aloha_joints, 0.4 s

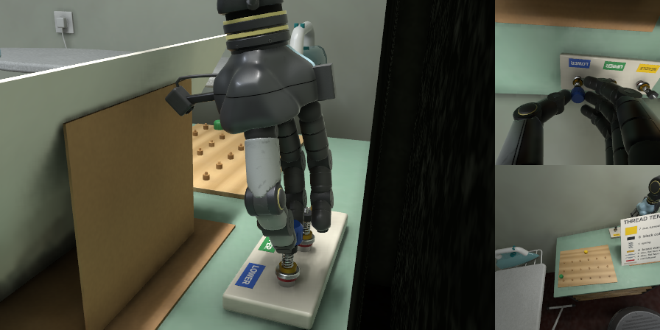R joints 25 45 21 101 -29 27 -72, 785 -121 858, 20 -2 -98, 8 100 0, 23, tips 0 -23 176, 30 18 177, 0 23 179, -30 18 177. Torso joints 495. Camera 843 -566 1077, -21 92 -34, 97 23 2
[0.440, 0.777, 0.363, 1.762, -0.508, 0.479, -1.260, 0.15, 0.000, -0.023, 0.176, 0.030, 0.018, 0.177, 0.000, 0.023, 0.179, -0.030, 0.018, 0.177, 0.495]

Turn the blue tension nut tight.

[0.166, 0.759, 0.072, 1.729, -0.361, 0.517, -0.635, 0.05, 0.000, -0.018, 0.175, 0.030, 0.018, 0.177, 0.000, 0.018, 0.177, -0.030, 0.018, 0.177, 0.495]
